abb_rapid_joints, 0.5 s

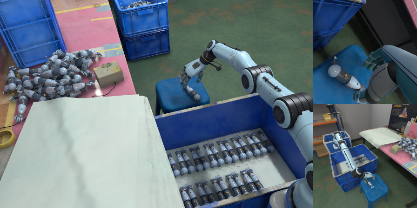R joints -1 73 16 20 43 69 -121, 1171 142 540, 27 5 -96, -19 98 0, 72, tips 18 11 148, 25 100 149, 5 101 149, -15 101 145, -33 104 130. Camera -113 587 1654, 72 -12 -68, -24 -97 -8
MoveAbsJ [-0.8,73.5,16.0,19.9,42.6,69.1,-120.8], vmax, fine, tool0;
g_MoveTo 71.9;
Set_thumb [17.9,10.9,148.2];
Set_index [24.9,100.4,149.5];
Set_middle [4.9,100.8,149.2];
Set_ring [-14.7,101.2,144.7];
Set_little [-32.8,103.9,130.0];

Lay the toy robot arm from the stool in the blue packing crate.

MoveAbsJ [-0.8,77.9,15.9,18.6,43.3,66.1,-122.0], vmax, fine, tool0;
g_MoveTo 71.8;
Set_thumb [18.0,10.6,148.2];
Set_index [24.9,99.8,149.5];
Set_ring [-14.8,101.7,144.7];
Set_little [-32.9,103.6,129.4];
